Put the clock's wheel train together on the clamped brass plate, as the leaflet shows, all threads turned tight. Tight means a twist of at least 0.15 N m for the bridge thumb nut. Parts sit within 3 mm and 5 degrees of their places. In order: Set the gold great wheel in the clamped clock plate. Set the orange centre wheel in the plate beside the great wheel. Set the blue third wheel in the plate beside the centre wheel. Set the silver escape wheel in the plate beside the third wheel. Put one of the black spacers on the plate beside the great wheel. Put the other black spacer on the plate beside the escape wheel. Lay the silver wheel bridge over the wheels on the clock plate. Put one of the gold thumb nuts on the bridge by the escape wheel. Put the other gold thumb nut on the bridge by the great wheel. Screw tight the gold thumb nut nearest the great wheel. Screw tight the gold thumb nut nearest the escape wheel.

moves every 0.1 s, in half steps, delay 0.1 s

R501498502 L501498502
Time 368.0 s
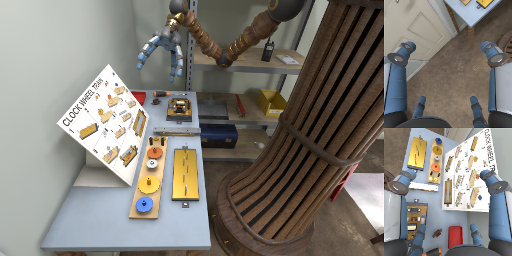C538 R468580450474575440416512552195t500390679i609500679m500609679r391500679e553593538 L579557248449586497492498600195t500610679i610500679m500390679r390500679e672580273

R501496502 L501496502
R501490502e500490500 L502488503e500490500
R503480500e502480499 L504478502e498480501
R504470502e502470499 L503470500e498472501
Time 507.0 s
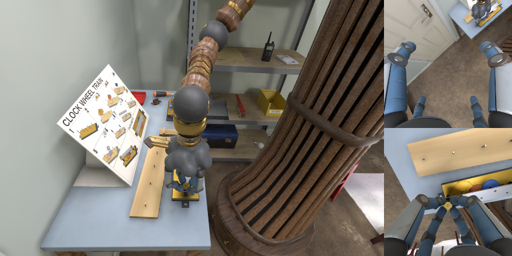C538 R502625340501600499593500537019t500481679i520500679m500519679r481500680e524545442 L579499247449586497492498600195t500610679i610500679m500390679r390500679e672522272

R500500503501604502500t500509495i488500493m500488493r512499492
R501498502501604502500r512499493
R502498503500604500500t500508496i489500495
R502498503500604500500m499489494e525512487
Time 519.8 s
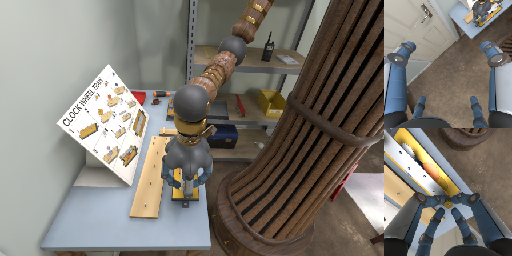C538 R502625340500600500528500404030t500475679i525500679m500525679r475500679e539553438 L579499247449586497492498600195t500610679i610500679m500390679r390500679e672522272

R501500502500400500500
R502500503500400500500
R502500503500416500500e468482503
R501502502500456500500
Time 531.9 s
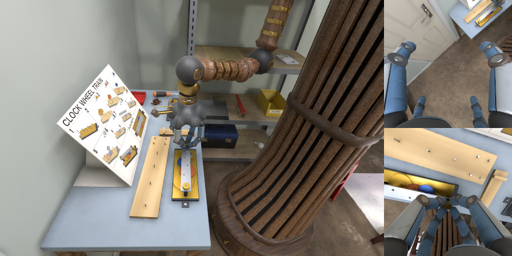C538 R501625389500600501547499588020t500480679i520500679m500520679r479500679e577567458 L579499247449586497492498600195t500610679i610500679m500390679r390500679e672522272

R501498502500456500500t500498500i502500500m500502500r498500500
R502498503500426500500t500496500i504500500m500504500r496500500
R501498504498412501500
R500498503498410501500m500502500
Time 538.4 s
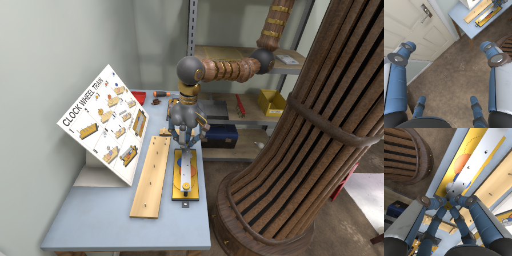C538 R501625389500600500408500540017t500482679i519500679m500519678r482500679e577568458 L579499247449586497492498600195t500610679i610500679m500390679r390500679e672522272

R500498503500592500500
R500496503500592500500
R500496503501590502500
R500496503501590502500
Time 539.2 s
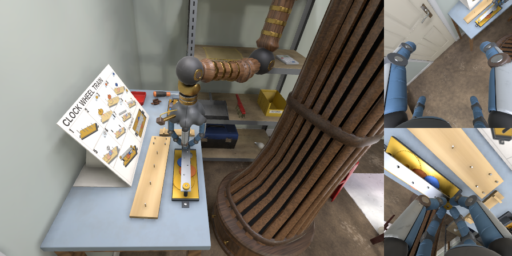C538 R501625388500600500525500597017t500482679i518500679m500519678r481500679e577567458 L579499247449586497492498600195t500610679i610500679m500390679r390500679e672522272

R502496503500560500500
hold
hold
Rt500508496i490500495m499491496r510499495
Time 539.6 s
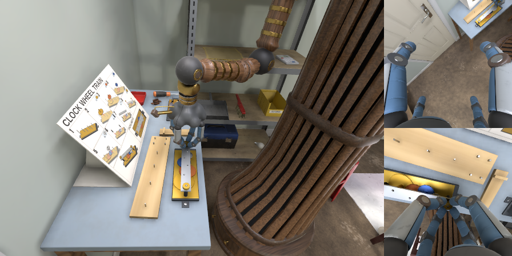C538 R501625388500600500550500587017t500482679i518500679m500519678r481500679e577567458 L579499247449586497492498600195t500610679i610500679m500390679r390500679e672522272

R501496502500496500500t500503498i496500498m500496498r504499498
R501496502500490500500t500499500i501500500m500501500r499500500
R502496503500478500500t500499500i501500500
R502498503500450500500t500498500i502500500m500502500r499500500
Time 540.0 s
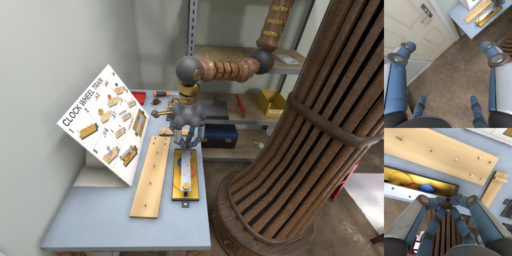C538 R501625389500600500542499591020t500480680i520501679m500520678r480499679e577567458 L579499247449586497492498600195t500610679i610500679m500390679r390500679e672522272

R501498502500422500500t500498500i502500500m500502500r498500500
R501498502500410500500t500495500i504500500m500505500r495500500
R500498503500410500500m500503500
R501498504500410500500r497501500
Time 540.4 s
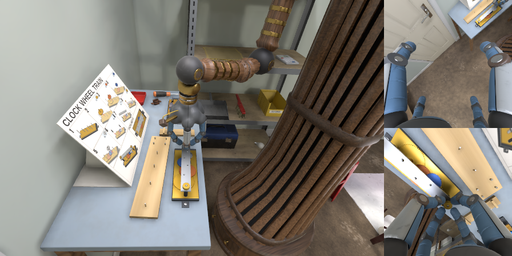C538 R501625388500600501478499598029t500476680i523501679m500524678r476499679e577567458 L579499247449586497492498600195t500610679i610500679m500390679r390500679e672522272

R502498503498410501500
R501498502500410500500
R501498502500408500500
R500498503499408498500
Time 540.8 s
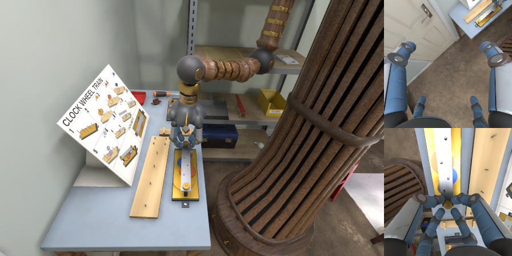C538 R501625388499600500420499560030t500475680i524501679m500524678r475500679e578568458 L579499247449586497492498600195t500610679i610500679m500390679r390500679e672522272

R501500502500410500500
R501500502500410500500
R502498503500410500500
R502498503500410500500i501499500
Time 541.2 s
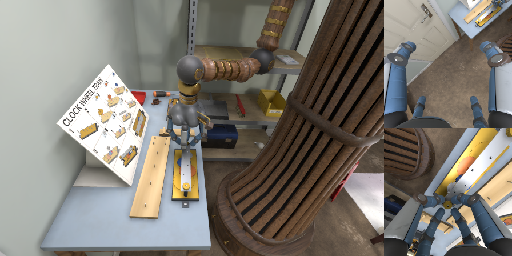C538 R501625389500600500400500494030t500475680i524501679m500524678r475500679e578568458 L579499247449586497492498600195t500610679i610500679m500390679r390500679e672522272

R501500502500410500500
R501500502500410500500
R500498503500410500500
R500498503500410500500
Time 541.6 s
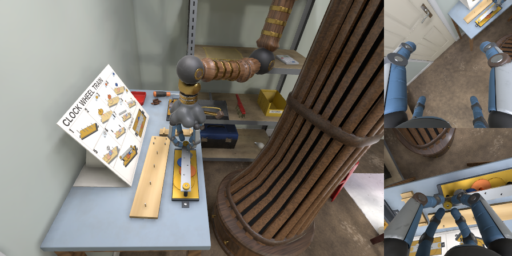C538 R501625388500600500428500431030t500475680i525500679m500524678r475500679e578568458 L579499247449586497492498600195t500610679i610500679m500390679r390500679e672522272

R501498502500410500500
R502498503500410500500
R501498504500408500500
R501500502500408500500
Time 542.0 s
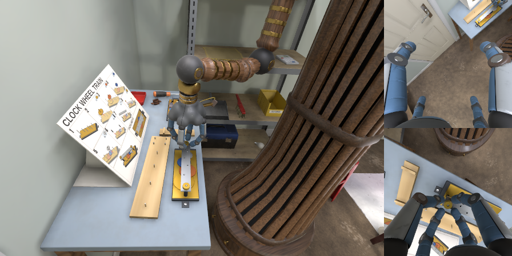C538 R501625389500600500490500400030t500475680i525500679m500524678r475500679e578568458 L579499247449586497492498600195t500610679i610500679m500390679r390500679e672522272

R501500502500410500500
R501498502500410500500
R501498502500410500500
R501500502500410500500
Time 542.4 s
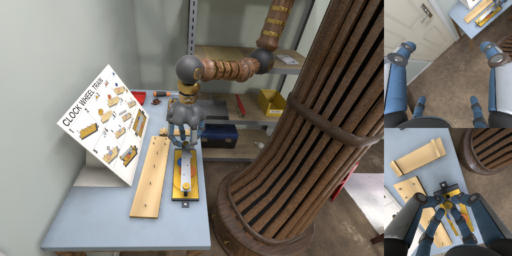C538 R501625388500600500557500418030t500475680i525500679m500524678r475500679e577567458 L579499247449586497492498600195t500610679i610500679m500390679r390500679e672522272

R501500502500410500500
R501498502498410501500
R501498504498410501500
R501500504500410500500
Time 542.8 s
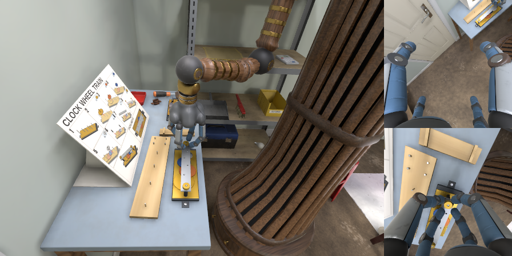C538 R501625388500600500597500474030t500475680i525500679m500524678r475500679e577567458 L579499247449586497492498600195t500610679i610500679m500390679r390500679e672522272

R501500502500410500500
R501500502500410500500
R500500503500412500500
R501500502500440500500
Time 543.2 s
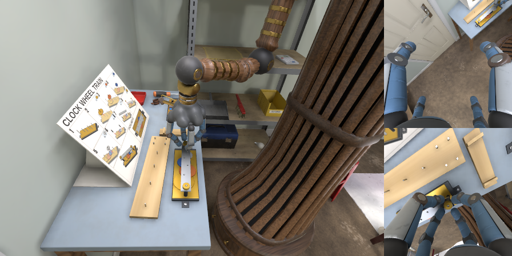C538 R501625389501600501591499542030t500475680i525500679m500524678r475500679e577567458 L579499247449586497492498600195t500610679i610500679m500390679r390500679e672522272

hold
R502498503498496501500
hold
hold
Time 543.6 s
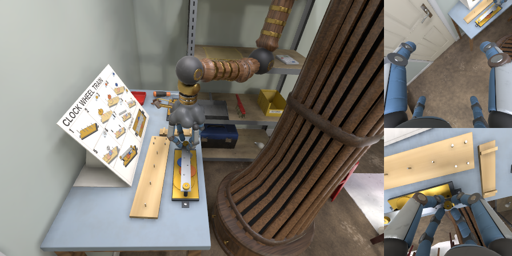C538 R501625389500600500586500551030t500475680i525500679m500524678r475500679e577567458 L579499247449586497492498600195t500610679i610500679m500390679r390500679e672522272

R501500502500502500500t500503500i498500500m500499501r503500500
R501500502500504500500t500507500i495500500m500496501r506500500
R501500502500512500500t500507499i495500500m500495500
R500498503500522500500t500507499i494500499m500494499r507500499
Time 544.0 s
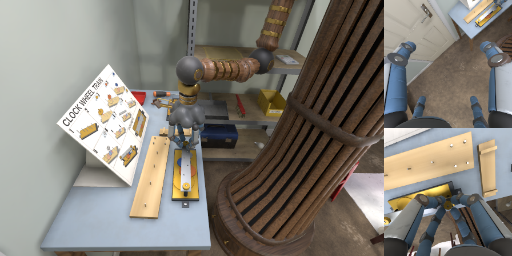C538 R501625388500600500588500547021t500480680i521500679m500521679r479500680e577567458 L579499247449586497492498600195t500610679i610500679m500390679r390500679e672522272

R500498503500550500500t500502499i494500499m500494499r507500499
R502498503500578500500t500502499i499500499m500498499r502499499
R502498503500590500500t500505497i495500497m500494496r506499496
R501500504500590500500t500508496i490501495m500490495r510499494
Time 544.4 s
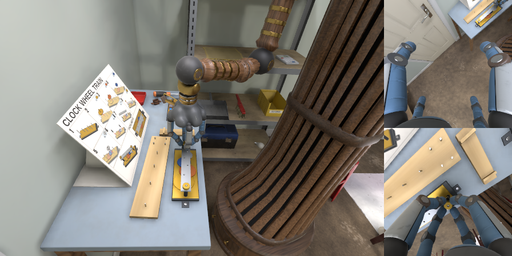C538 R501625388500600500600500497019t500481680i520499679m500520679r481500680e577567458 L579499247449586497492498600195t500610679i610500679m500390679r390500679e672522272

R500500503500590500500t500510495i487501494m500488494r513500493
R501498502500592500500m500488494
R501498502500592500500i489500494
R501498502500590500500
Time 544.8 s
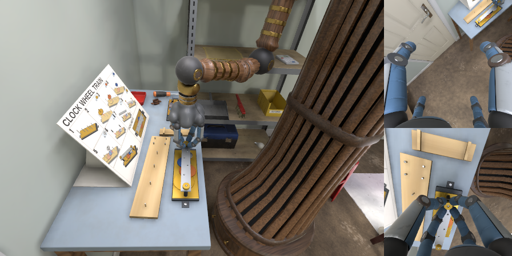C538 R501626389500600500574500432017t500482679i519500679m500519679r482500679e577567458 L579499247449586497492498600195t500610679i610500679m500390679r390500679e672522272

R501498502500590500500
R501498502500590500500
R501498502500590500500
R501498502500590500500
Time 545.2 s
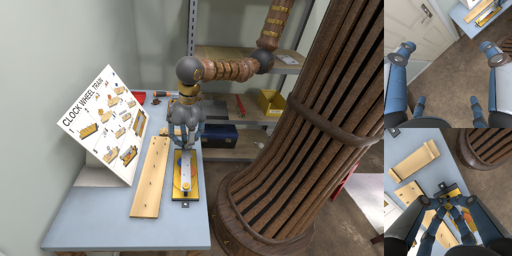C538 R501626389500600500513500401017t500482679i519500679m500519679r482500679e577568458 L579499247449586497492498600195t500610679i610500679m500390679r390500679e672522272

R501498502500592500500
R501498502498592501500
R501498502498590501500
R501496502500590500500
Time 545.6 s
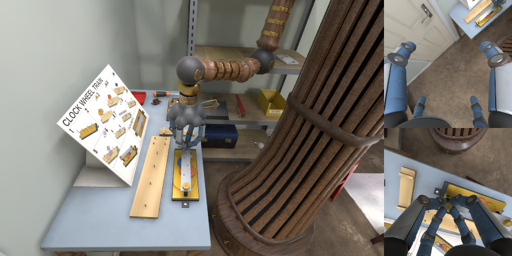C538 R501626389500600500445499416017t500482679i519500679m500519679r482500679e578568458 L579499247449586497492498600195t500610679i610500679m500390679r390500679e672522272

R501496502500590500500
R501498502500590500500
R501498502500592500500
R500496503500592500500
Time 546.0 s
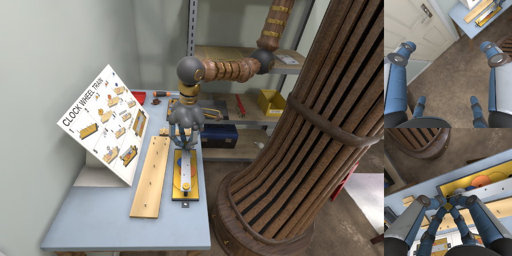C538 R501626389500600500404500472017t500482679i519500679m500519679r482500679e578568458 L579499247449586497492498600195t500610679i610500679m500390679r390500679e672522272

R500496503498590501500
R500498503498590501500
R500496503500592500500
R500496503500592500500
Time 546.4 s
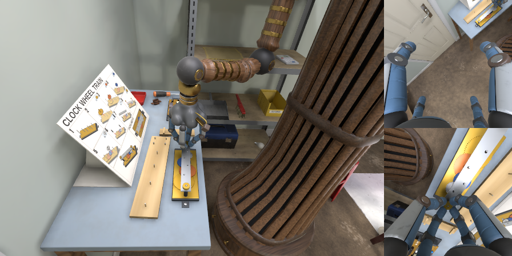C538 R501626389500600500409500541017t500482679i519500679m500519679r482500679e578568458 L579499247449586497492498600195t500610679i610500679m500390679r390500679e672522272

R500498503500590500500
R500498503498590501500
R500496503498590501500
R500496503500590500500
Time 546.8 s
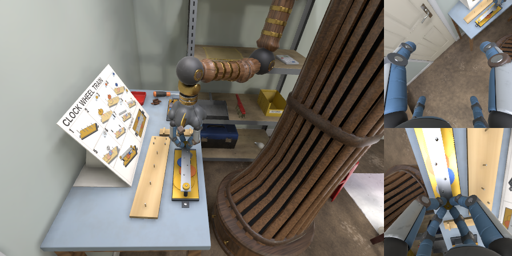C538 R501626388500600500457500590017t500482679i519500679m500519679r482500679e578568458 L579499247449586497492498600195t500610679i610500679m500390679r390500679e672522272

R500498503500592500500
R500496503501592502500
R500496503501590502500
R500498503500588500500i489499494
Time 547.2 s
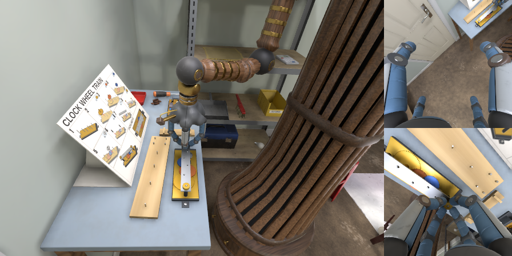C538 R501626388500600501526499597017t500482679i519500679m500519679r481500679e578567458 L579499247449586497492498600195t500610679i610500679m500390679r390500679e672522272

R501498504500560500500
R501496504500522500500
hold
hold
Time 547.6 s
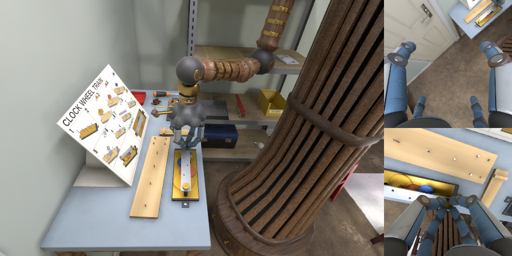C538 R501626388500600500550500586017t500482679i519499679m500519679r482500679e578567458 L579499247449586497492498600195t500610679i610500679m500390679r390500679e672522272

Rt500506497i493500496m500492496r508500496
R500498503500496500500t500501499i498500499m500498499r502500499
R500498503500488500500t500499500i501500500m500501500r499500500
R502498503500478500500t500498500i501500500m500501500r499500500
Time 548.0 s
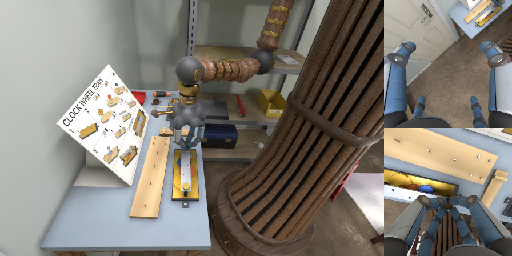C538 R501625388500600500547500588020t500481679i519500679m499520679r480500680e577567458 L579499247449586497492498600195t500610679i610500679m500390679r390500679e672522272

R502498503500450500500t500498500i502500500m500502500r498500500
R501498502500422500500t500498500i503500500m500503500
R501498502500410500500t500495500i505500500m500504500r495500500
R502498503500408500500t500496499i503500500r496500499
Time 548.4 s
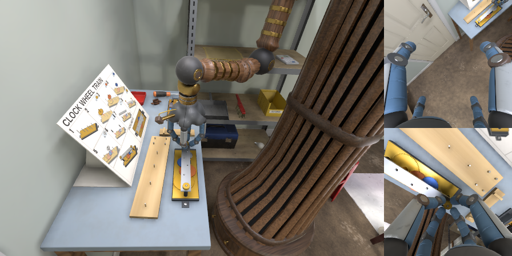C538 R501625389500600501496499600026t500477679i523500679m499523679r478500680e577567458 L579499247449586497492498600195t500610679i610500679m500390679r390500679e672522272

R502498503500410500500i502500500m501502500r497500499
R501498502500410500500r499500500
R501498502500410500500
R501498502500410500500
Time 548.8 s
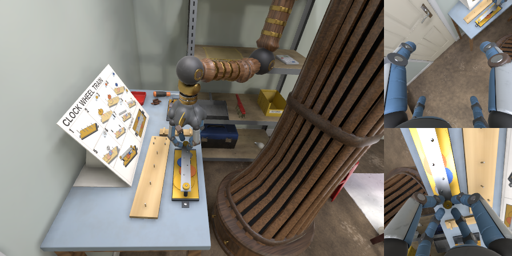C538 R501625389500600501432499574030t500475678i524500679m500525679r475500679e578567458 L579499247449586497492498600195t500610679i610500679m500390679r390500679e672522272

R501498502499410498500
R501498502499410498500
R500498503500408500500
R501498504498408501500
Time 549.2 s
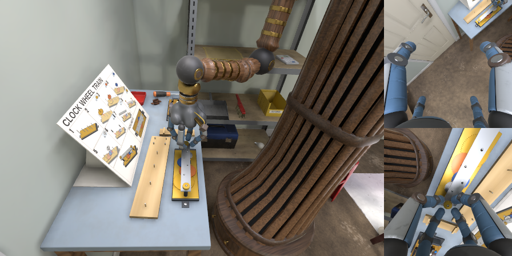C538 R501625388500600500401500512030t500475678i524500679m500525679r475500679e578567458 L579499247449586497492498600195t500610679i610500679m500390679r390500679e672522272

R502500503500410500500
R501500502500410500500
R501498502500410500500
R501498502500410500500
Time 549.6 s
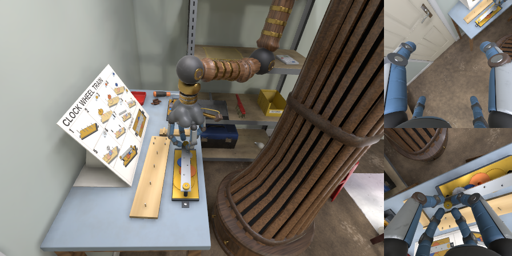C538 R501625389500600500417500445030t500475678i524500679m500525679r475500679e578568458 L579499247449586497492498600195t500610679i610500679m500390679r390500679e672522272

R501500502500410500500
R501500502500410500500
R501498504500410500500
R501498504500410500500
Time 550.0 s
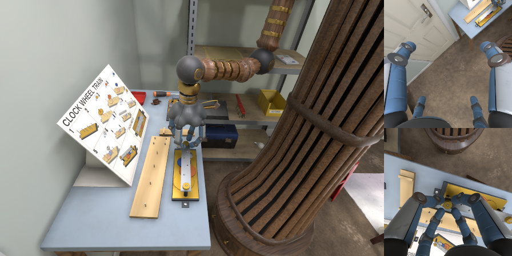C538 R501625389500600500472500404030t500475678i524500679m500525679r475500679e578568458 L579499247449586497492498600195t500610679i610500679m500390679r390500679e672522272

R501498502500410500500
R501498502500410500500
R501500502500410500500
R501500502500408500500
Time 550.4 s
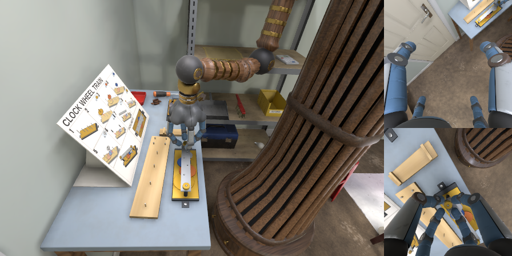C538 R501625389500600500541500409030t500475678i524500679m500525679r475500679e577567458 L579499247449586497492498600195t500610679i610500679m500390679r390500679e672522272

R501498502498408501500
R501498502498410501500
R502500503500410500500
R501500504500410500500
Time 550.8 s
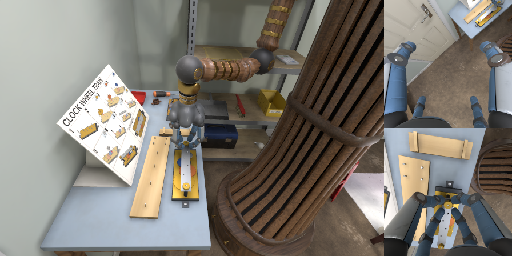C538 R501625388501600500590499457030t500475678i524500679m500525679r475500679e577567458 L579499247449586497492498600195t500610679i610500679m500390679r390500679e672522272

R500500503500410500500
R501500502500410500500
R501500502500410500500
R500500503498412501500
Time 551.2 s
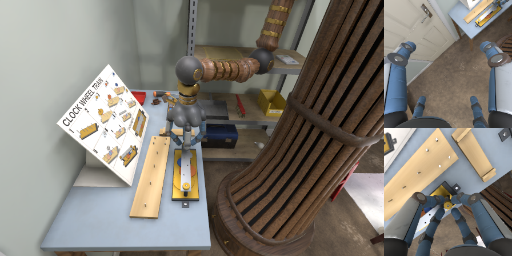C538 R501625388501600501597499526030t500475678i524500679m500525679r475500679e577567458 L579499247449586497492498600195t500610679i610500679m500390679r390500679e672522272

R501498504498442501500
R502498503500478500500
hold
hold
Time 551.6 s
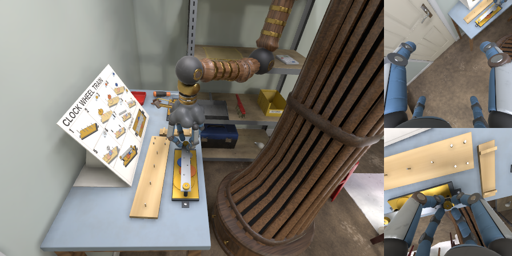C538 R501625389501600500586499551030t500475678i524500679m500525679r475500679e577567458 L579499247449586497492498600195t500610679i610500679m500390679r390500679e672522272

Rt500504501i496500501m500495500r505500500
R501500502500504500500i495500500r506500500
R501498502500512500500t500505500i494500500m500494500r506500500
R501498502500522500500t500506499i494500499m500494499r506500499
R501498502498550501500t500506499i494500499m500497499r502500499
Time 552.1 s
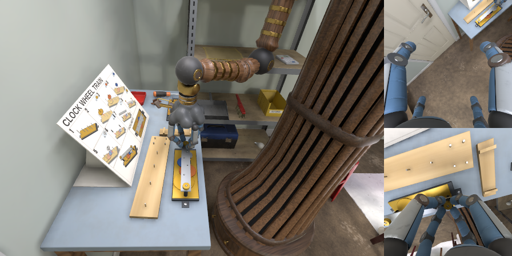C538 R501625389501600501589499545021t500480679i520500679m500520680r480500680e577567458 L579499247449586497492498600195t500610679i610500679m500390679r390500679e672522272

R501500502498578501500t500501499i496501498m499496498r504500498
R501500502500590500500t500504497i492501495m499491495r509500495
R501500502500590500500t500507496i488501493m499487493r513499494
R501498502500590500500t500508496i487501493m499487493r513499493
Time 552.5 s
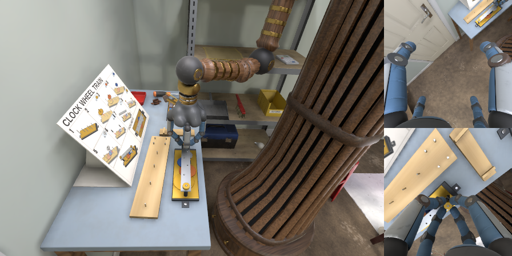C538 R501625388500600500599500487018t500481679i519499679m501519679r481500679e577567458 L579499247449586497492498600195t500610679i610500679m500390679r390500679e672522272

R501498502500592500500
R501498502500592500500
R501498502500590500500r512500494
R501498502500590500500
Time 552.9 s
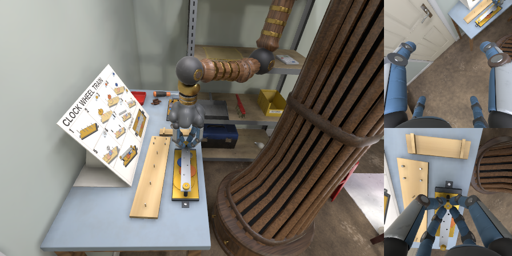C538 R501626388500600500567500426017t500481679i519500679m500518679r482500679e578568458 L579499247449586497492498600195t500610679i610500679m500390679r390500679e672522272

R501498502500590500500
R501498502500590500500
R501498502500592500500
R501498502498592501500
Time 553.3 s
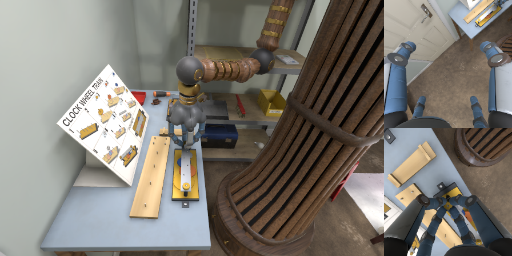C538 R501626388500600500503500400017t500481679i519500679m500518679r481500679e578568458 L579499247449586497492498600195t500610679i610500679m500390679r390500679e672522272

R501498502498590501500
R501496502500590500500
R501498502500590500500
R500498503500590500500
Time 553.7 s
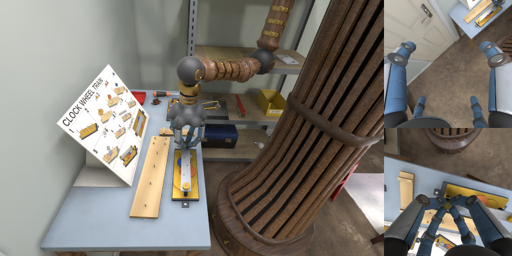C538 R501626388500600500438500422017t500481679i518500679m500518679r481500679e578568458 L579499247449586497492498600195t500610679i610500679m500390679r390500679e672522272

R500496503497592500500i488500493m501489494r512501493
R501498502498592501500
R501498502500590500500
R501496502500590500500
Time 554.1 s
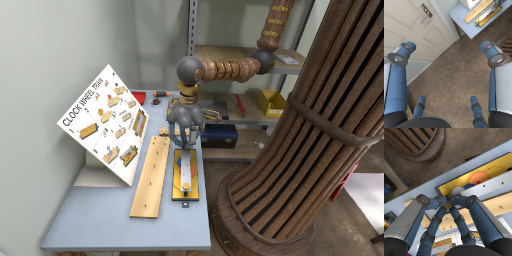C538 R501626388499600500402499481017t500481679i518499679m500518679r481500679e578568458 L579499247449586497492498600195t500610679i610500679m500390679r390500679e672522272

R501496502500590500500
R501498502498590501500
R501498502498592501500
R501496502500592500500
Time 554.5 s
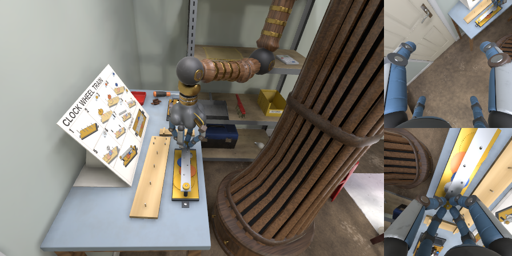C538 R501626388500600500413499549017t500481679i518499678m500519679r481500679e578568458 L579499247449586497492498600195t500610679i610500679m500390679r390500679e672522272

R501496502500590500500
R501496502500590500500
R501496502498590501500
R501496502498590501500
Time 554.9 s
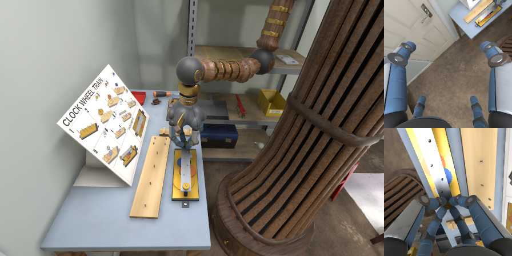C538 R501626388500600501466499594018t500481679i518499678m501519679r481500679e578568458 L579499247449586497492498600195t500610679i610500679m500390679r390500679e672522272

R501496502500590500500
R501496502500592500500
R501496502500588500500
R501496502500558500500t500508496i488501494m499488494r512499494
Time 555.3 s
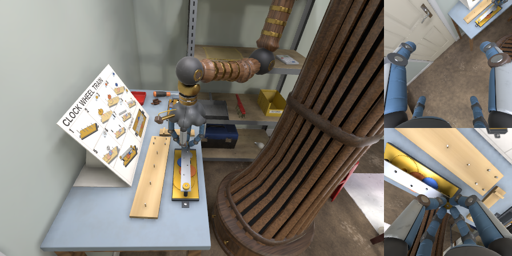C538 R501626388500600500534499594018t500482679i519499679m501519679r481501679e578567458 L579499247449586497492498600195t500610679i610500679m500390679r390500679e672522272

R501496502500522500500
hold
hold
hold
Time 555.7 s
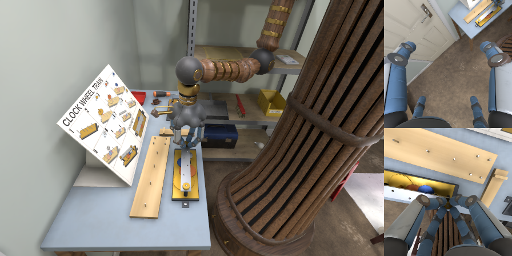C538 R501626388501600501550499586017t500482678i519500679m500519679r481500679e578567457 L579499247449586497492498600195t500610679i610500679m500390679r390500679e672522272

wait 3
Rt500504497i492500496m500492496r507500496
R501496502500498500500t500501499i499500499m500499499r501500499
R501496502500490500500t500499500i501500500m500501500r499500500
R501496502498478501500t500499500i501500500m500501500r499500500
R501496502498450501500t500498500i502500500m500501500r498500500
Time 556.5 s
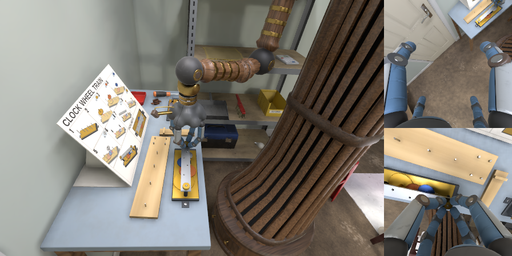C538 R501625388500600501545499589020t500481678i520500679m500521680r480500679e578567457 L579499247449586497492498600195t500610679i610500679m500390679r390500679e672522272

R502498503500422500500t500497500i503500499m500502499r497500499
R501498504500410500500t500496500i504500500m500504499r496500500
R500498503500410500500i503500500
R501498502500410500500
